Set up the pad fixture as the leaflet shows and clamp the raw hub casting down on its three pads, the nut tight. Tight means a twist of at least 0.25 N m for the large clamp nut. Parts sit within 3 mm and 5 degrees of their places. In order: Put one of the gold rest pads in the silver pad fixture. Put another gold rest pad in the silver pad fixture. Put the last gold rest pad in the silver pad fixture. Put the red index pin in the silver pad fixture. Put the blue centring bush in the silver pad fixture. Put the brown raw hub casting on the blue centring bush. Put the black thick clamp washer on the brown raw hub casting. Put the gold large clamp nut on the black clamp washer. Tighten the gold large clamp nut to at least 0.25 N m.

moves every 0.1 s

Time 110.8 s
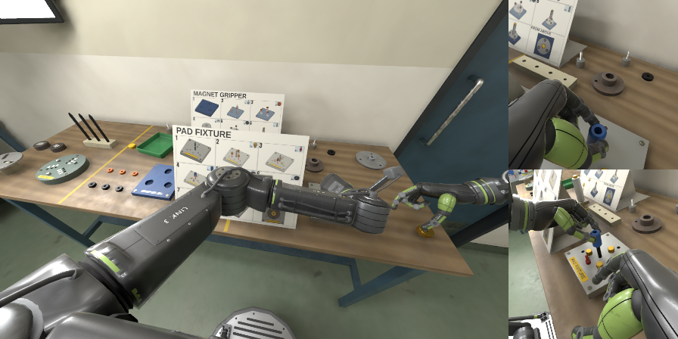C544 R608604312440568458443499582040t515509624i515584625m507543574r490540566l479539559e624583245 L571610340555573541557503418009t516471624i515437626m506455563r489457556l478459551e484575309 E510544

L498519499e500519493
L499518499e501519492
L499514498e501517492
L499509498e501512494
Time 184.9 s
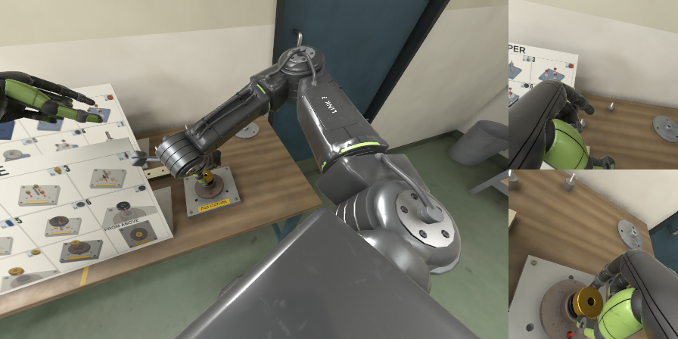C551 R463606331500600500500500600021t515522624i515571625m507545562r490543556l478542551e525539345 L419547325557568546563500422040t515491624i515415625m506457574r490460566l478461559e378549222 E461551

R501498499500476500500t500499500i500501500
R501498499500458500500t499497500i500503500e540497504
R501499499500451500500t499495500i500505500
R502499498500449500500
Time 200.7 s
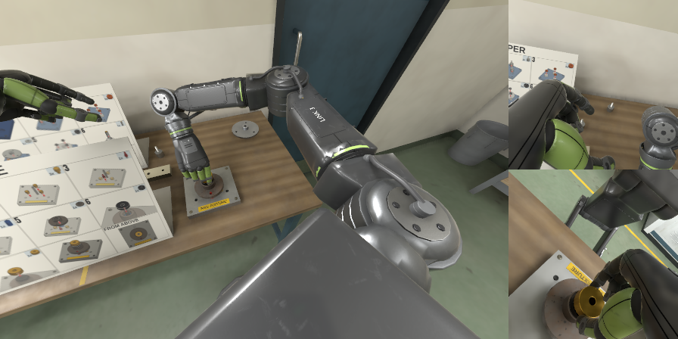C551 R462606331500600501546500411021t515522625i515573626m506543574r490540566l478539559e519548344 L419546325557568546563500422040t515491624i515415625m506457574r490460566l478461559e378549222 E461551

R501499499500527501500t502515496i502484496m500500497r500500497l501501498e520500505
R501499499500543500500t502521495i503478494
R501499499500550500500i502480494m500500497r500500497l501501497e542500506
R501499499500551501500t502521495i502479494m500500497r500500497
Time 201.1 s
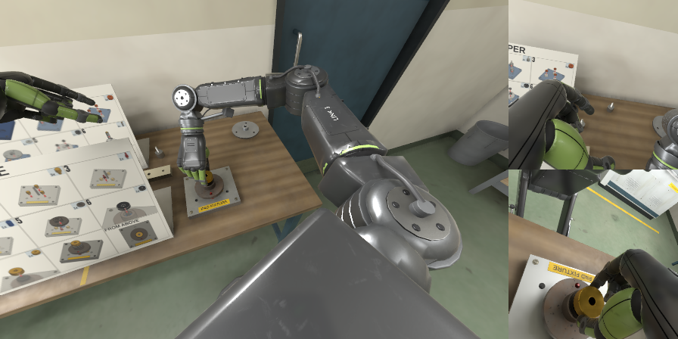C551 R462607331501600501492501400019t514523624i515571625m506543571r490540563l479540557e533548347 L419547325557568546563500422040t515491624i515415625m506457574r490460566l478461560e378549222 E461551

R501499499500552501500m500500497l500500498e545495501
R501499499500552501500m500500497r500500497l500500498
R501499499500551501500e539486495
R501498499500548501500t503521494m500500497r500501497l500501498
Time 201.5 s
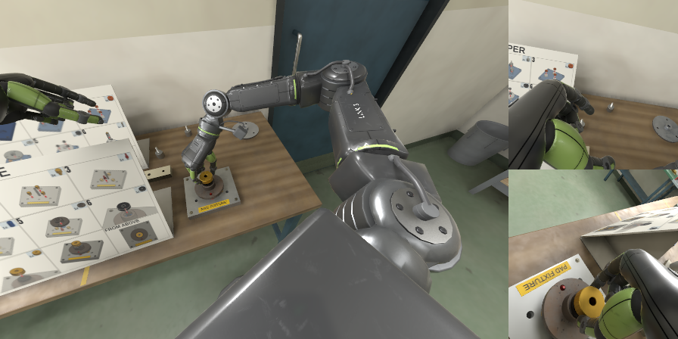C551 R462607331501600500424501434019t514523624i515571625m506543567r490540560l479540554e551545346 L419547325557568546563500422040t515491624i515415625m506457574r490460566l478461560e378549222 E461551

R501498499500541501500e519477493
R501499499500534500500m500500497r500501498l500501498
R501499498501531500500e504483496
R501499498501530500500m500501498r499501498l500501498e504495499
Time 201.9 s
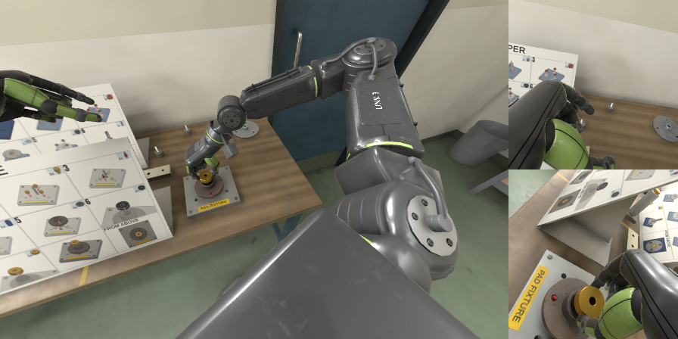C551 R462606331500600500401500484019t514523624i514571625m506543564r490541557l478541552e557535344 L419546325557568546563500422040t515491624i515415625m506457574r490460566l478461560e378549222 E461551

R501499498500530500500
R501499498500531500500
R501498498501533500500
R500498498501538500500
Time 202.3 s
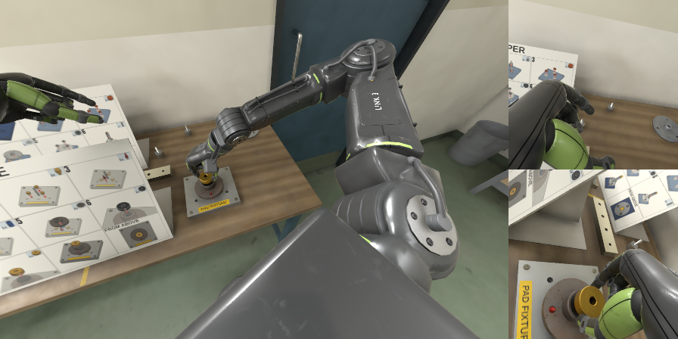C551 R462607331500600500405500531019t514524624i514572625m506544563r490542556l478542551e556537344 L419547325557568546563500422040t515491624i515415625m506457574r490460566l478461560e378549221 E461551

R500499499501542500500e472500505
R500498499501544500500
R500498499501546499500e452495502
R500498499500543499500
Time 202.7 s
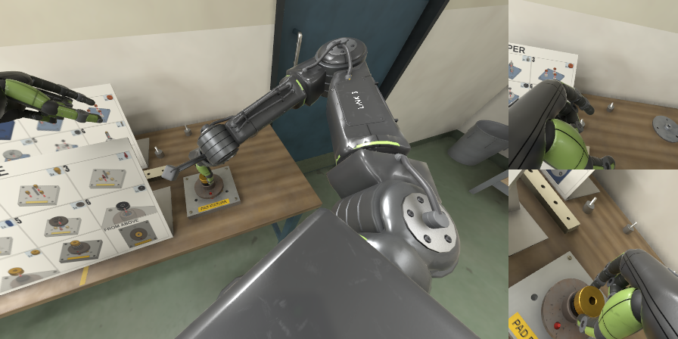C551 R462607331499600500443500582019t515524624i514572625m506544563r490542556l478542551e541536345 L419547325557568546563500422040t515491624i515415625m506457574r490460566l478461560e378549222 E461551

R500498500501539499500
R501498500501533499500e462500495
R501498500501528499500
R501498500501517499500
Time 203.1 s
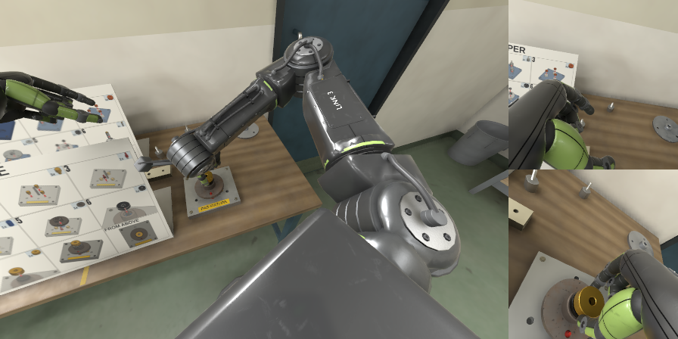C551 R462607331499600500490500600020t514523624i515571625m506544563r490542556l478542551e526536344 L419547325557568546563500422040t515491624i515415625m506457574r490460566l478461560e378549222 E461551

hold
R501498499500501500500
hold
Rt503517496i502483496r500501500
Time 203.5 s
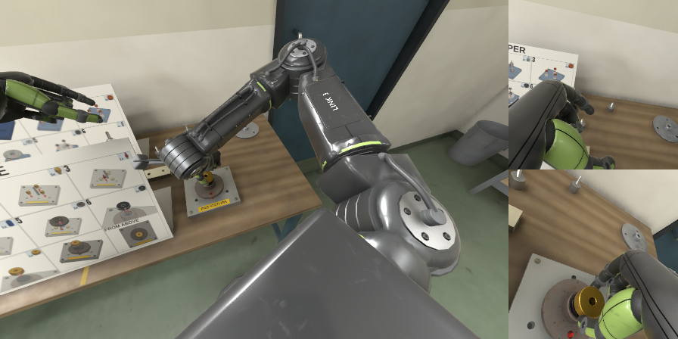C551 R462607331500600500495500600020t514523624i515571625m506544563r490542556l478542551e525536344 L419547325557568546563500422040t515491624i515415625m506457574r490460566l478461560e378549222 E461551

R501498499500498500500t501506499i501493499
R501498499500494500500t500499500i500501500r500499500
R501499499500485500500t500497500i500503500r500499500
R501499499500476500500t500495500i500505500
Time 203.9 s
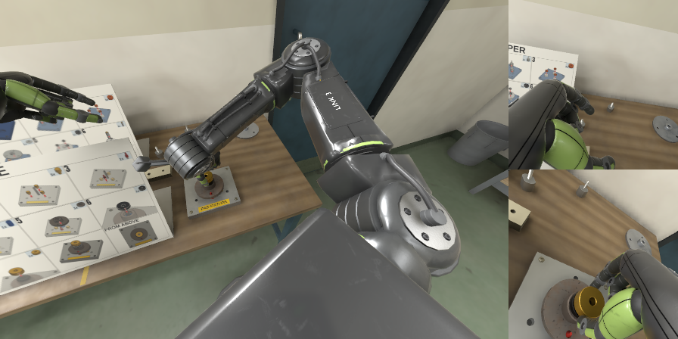C551 R462607331500600500484500599023t514521624i515573625m506544563r490542556l478542551e528536345 L419547325557568546563500422040t515491624i515415625m506457574r490460566l478461560e378549222 E461551

R502499499500472500500t500493500i500506500m500499505r500498502l500499501e529497503
R502499499500472500500t501495500i500503500m500499507r500499506l501498505
R501499499500482500500t501498500m500499507r500499505l500498504
Rm500500506l501498504
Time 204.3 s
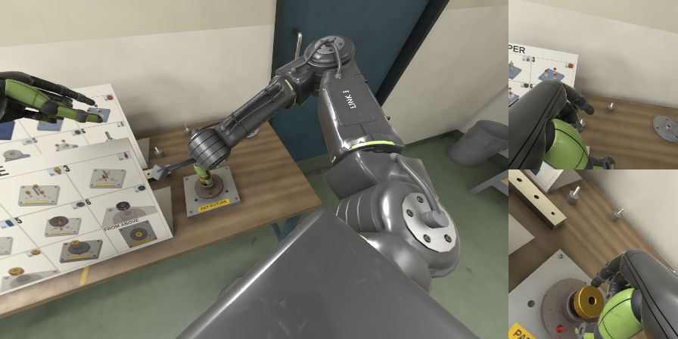C551 R462606331500600501449500586030t514516624i515578625m506543569r490540561l478540555e538536345 L419547325557568546563500422040t515491624i515415625m506457574r490460566l478461560e377549222 E461551

R500499499m500500504r500501504l501499504
R500499499500500500500r500500504l501500504
Rm500500502r500501503
Rt500505500i500495500r500500502
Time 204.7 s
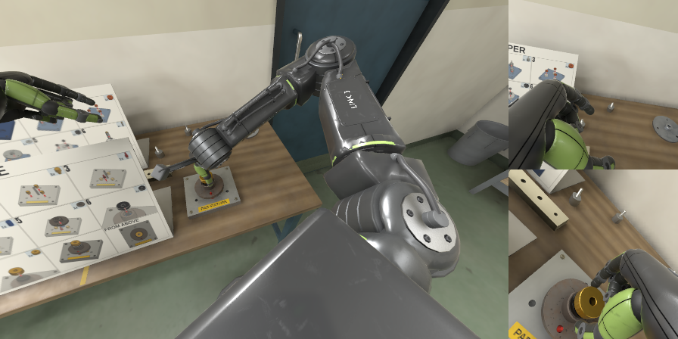C551 R462606331500600500449500586030t514516624i515578625m506543574r490540565l479539559e539536346 L419547325557568546563500422040t515491624i515415625m506457574r490460566l478461560e378549222 E461551

R502499500500502500500l500500501
R502499501500503500500i500495500
R501499500500503500500t500504500i500494500
R501499499500504500500t500504500
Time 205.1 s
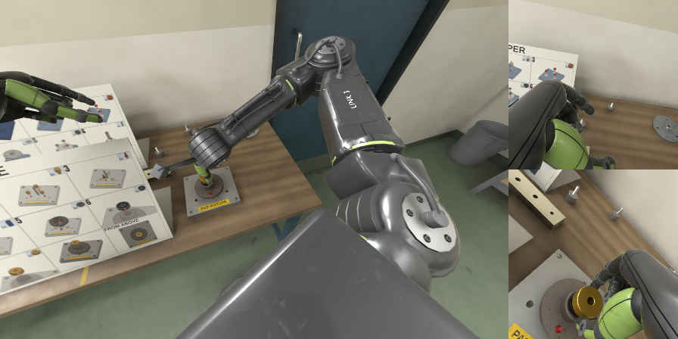C551 R462606331500600500452500587023t515520624i515573626m506543574r490540566l479539560e538536346 L419547325557568546563500422040t515491624i515415625m506457574r490460566l478461560e378549222 E461551

R501499499500505500500t500499500i500498500
R501499499500507500500t501506499i501492498m500500499r500500499l500500499
R500499499500520500500t502514497i503484496m500500497r500500497l500500497
R500499499500532500500t502521495i503479494l501500497e467500497
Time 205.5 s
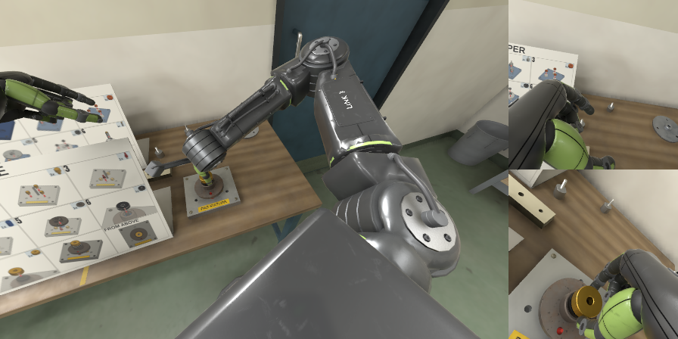C551 R463606331500600500467500594020t514521624i515571625m507543573r490540565l478539559e533536345 L419547325557568546563500422040t515491624i515415625m506457574r490460566l478461560e378549222 E461551

R499498499501524500500t503520495m500500497r500500497
R499498498501510500500t506521495i502480495m500500497r500500497l501501498
Rt509521495m500500497l501501498
R501498499m500500497r500500497l500500498
